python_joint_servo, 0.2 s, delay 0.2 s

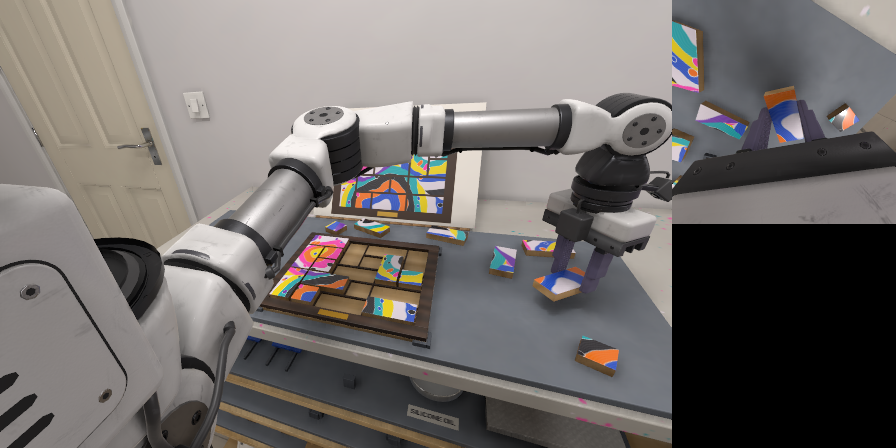R joints -2 105 92 85 75 90 -30, 667 -375 64, -1 1 -100, -80 -60 0, 37. Torso joints 572. Base. Camera 194 -193 389, 81 35 -47, 35 -93 -9
arm.servo_j([-0.032, 1.828, 1.606, 1.484, 1.305, 1.569, -0.522])
arm.gripper.move(0.037)
torso.move(0.572)
base.move(0.000, 0.000, 0.000)

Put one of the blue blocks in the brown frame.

arm.servo_j([-0.371, 1.829, 1.495, 1.866, 1.286, 1.574, -0.369])
arm.gripper.move(0.028)
